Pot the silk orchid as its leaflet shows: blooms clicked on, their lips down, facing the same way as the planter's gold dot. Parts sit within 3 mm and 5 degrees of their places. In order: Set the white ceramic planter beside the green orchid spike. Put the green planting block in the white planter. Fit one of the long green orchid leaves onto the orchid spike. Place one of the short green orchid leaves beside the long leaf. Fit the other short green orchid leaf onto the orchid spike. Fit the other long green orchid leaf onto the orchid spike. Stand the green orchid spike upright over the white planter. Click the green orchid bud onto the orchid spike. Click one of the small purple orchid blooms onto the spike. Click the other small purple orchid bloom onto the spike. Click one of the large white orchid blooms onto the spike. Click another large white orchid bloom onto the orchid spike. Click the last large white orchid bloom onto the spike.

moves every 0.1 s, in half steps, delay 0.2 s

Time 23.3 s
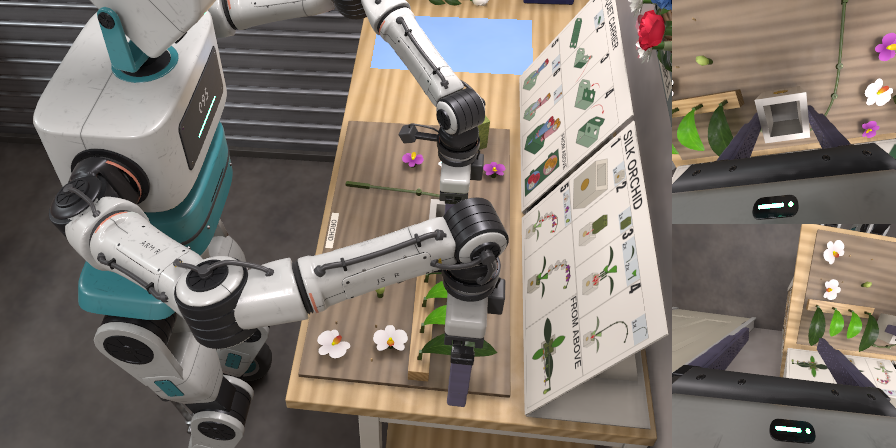C548 R528736392500600500517500599128e454680379 L536771484500600500516500599082e496684545

hold
L500500500500500500516
hold
hold
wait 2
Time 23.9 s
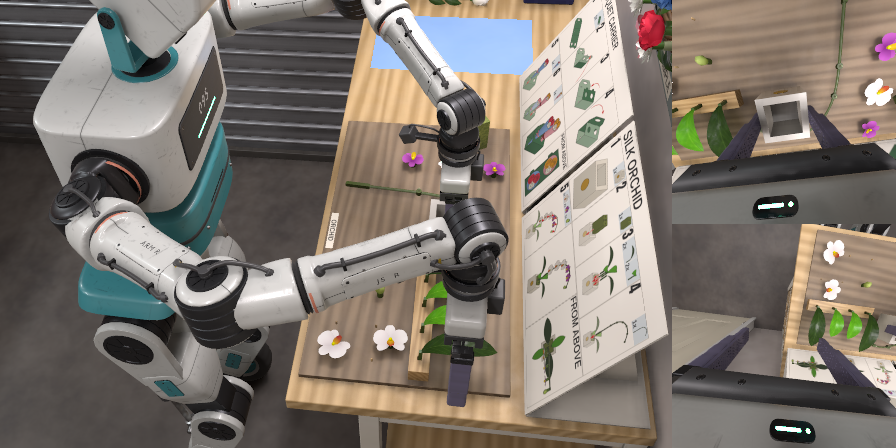C548 R528736392500600500517500599128e454680379 L536772484500600500516500599082e496684545

hold
L500498500
L500476500
L501452503
L500436507500496500500
